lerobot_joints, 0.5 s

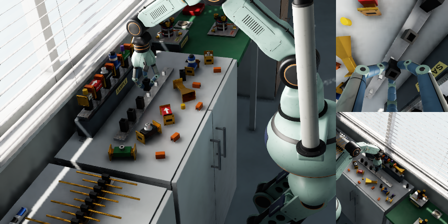R joints 3 33 83 1 56 -3, 553 -24 77, -1 0 -100, 100 0 -1, 22, tips 0 -17 146, 18 11 146, -16 9 146. Torso joints 272. Base. Camera -125 1326 1002, 33 -74 -58, -93 -35 -9
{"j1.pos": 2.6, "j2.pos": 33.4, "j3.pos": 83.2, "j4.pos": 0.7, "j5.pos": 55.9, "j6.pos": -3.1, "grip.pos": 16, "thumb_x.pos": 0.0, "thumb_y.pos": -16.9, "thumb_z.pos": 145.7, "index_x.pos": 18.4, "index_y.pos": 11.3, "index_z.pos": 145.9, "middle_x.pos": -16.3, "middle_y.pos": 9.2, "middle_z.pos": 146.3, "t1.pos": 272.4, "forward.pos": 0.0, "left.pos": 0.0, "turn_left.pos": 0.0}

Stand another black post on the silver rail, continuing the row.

{"j1.pos": 3.2, "j2.pos": 33.7, "j3.pos": 84.0, "j4.pos": 1.3, "j5.pos": 54.4, "j6.pos": -4.0, "grip.pos": 5, "thumb_x.pos": 0.0, "thumb_y.pos": -9.9, "thumb_z.pos": 142.7, "index_x.pos": 4.5, "index_y.pos": 5.5, "index_z.pos": 139.8, "middle_x.pos": -0.3, "middle_y.pos": 4.2, "middle_z.pos": 139.3, "t1.pos": 272.5, "forward.pos": 0.0, "left.pos": 0.1, "turn_left.pos": 0.0}
